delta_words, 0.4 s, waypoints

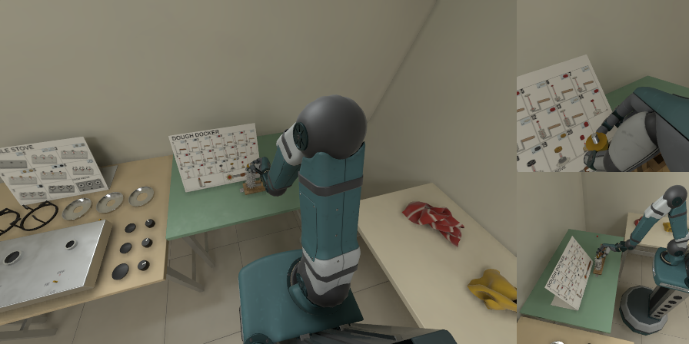R -37 593 533, -71 57 40, 50 0 87, 13, tips 14 26 124, 15 65 125, 7 45 63. Base. Head -10 50. Camera 778, 0 77 64, 100 0 0

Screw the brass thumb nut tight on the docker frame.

R left 1 up 1 away 2 tipnear 4 ccw 4 tipright 9 close 13t501504499i501496499m500500500 B500500500
